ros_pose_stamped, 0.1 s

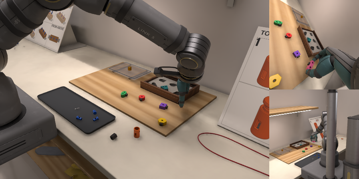R 484 -297 816, 0 0 -100, 87 49 0, 19, tips 13 18 104, 13 61 105, 5 37 56. Base. Camera -45 -607 1165, 64 61 -47, 70 -72 1
pose: {position: {x: 0.4842, y: -0.2972, z: 0.8155}, orientation: {x: -0.506, y: -0.863, z: 0.000, w: 0.002}}
gripper: {position: 0.0186}
thumb: {thumb_x: 0.0128, thumb_y: 0.0177, thumb_z: 0.1043}
index: {index_x: 0.0128, index_y: 0.0610, index_z: 0.1052}
middle: {middle_x: 0.0050, middle_y: 0.0368, middle_z: 0.0556}
base: {forward: 0.0000, left: 0.0000, turn_left: 0.000}

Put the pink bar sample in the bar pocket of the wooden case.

pose: {position: {x: 0.5066, y: -0.2478, z: 0.8264}, orientation: {x: -0.448, y: -0.894, z: 0.000, w: 0.002}}
gripper: {position: 0.0037}
thumb: {thumb_x: 0.0139, thumb_y: 0.0311, thumb_z: 0.1014}
index: {index_x: 0.0148, index_y: 0.0475, index_z: 0.1022}
middle: {middle_x: 0.0050, middle_y: 0.0368, middle_z: 0.0540}
base: {forward: 0.0001, left: 0.0000, turn_left: -0.001}
